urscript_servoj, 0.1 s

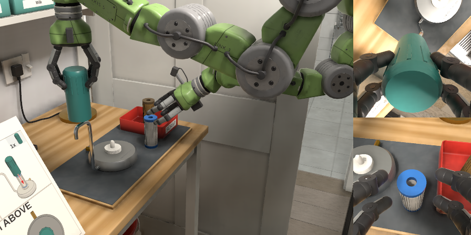R joints -27 -40 49 92 -2 -57 127, 511 -44 132, 79 15 -59, 19 -98 0, 52, tips 18 -34 147, 18 34 146, -18 34 147, -18 -33 147. L joints 2 21 75 21 110 159 146, 593 212 297, 0 0 -100, -79 -61 0, 38, tips 18 27 146, 18 -27 146, -18 -28 146, -18 28 146. Torso joints 843. Base. Camera 0 884 592, 40 -82 -41, -90 -44 1
servoj([-0.4703, -0.7062, 0.8500, 1.6103, -0.0407, -0.9995, 2.2097]) # right
rq_move(149) # right
set_thumb([0.018, -0.034, 0.147]) # right
set_index([0.018, 0.034, 0.146]) # right
set_middle([-0.018, 0.034, 0.147]) # right
set_ring([-0.018, -0.033, 0.147]) # right
servoj([0.0275, 0.3589, 1.3069, 0.3739, 1.9193, 2.7823, 2.5473]) # left
rq_move(179) # left
set_thumb([0.018, 0.027, 0.146]) # left
set_index([0.018, -0.027, 0.146]) # left
set_middle([-0.018, -0.028, 0.146]) # left
set_ring([-0.018, 0.028, 0.146]) # left
set_torso([0.843])
set_base([0.000, 0.000, 0.0000])

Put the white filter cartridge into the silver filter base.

servoj([-0.4582, -0.6383, 0.7963, 1.5271, -0.0727, -0.9149, 2.1972]) # right
rq_move(146) # right
set_thumb([0.018, -0.035, 0.147]) # right
set_index([0.018, 0.035, 0.146]) # right
set_middle([-0.018, 0.035, 0.147]) # right
set_ring([-0.018, -0.035, 0.147]) # right
servoj([0.0274, 0.3590, 1.3084, 0.3727, 1.9188, 2.7830, 2.5467]) # left
rq_move(209) # left
set_thumb([0.017, -0.003, 0.134]) # left
set_index([0.021, 0.016, 0.124]) # left
set_middle([-0.015, 0.016, 0.123]) # left
set_ring([-0.015, -0.015, 0.124]) # left
set_base([0.000, 0.000, 0.0001])
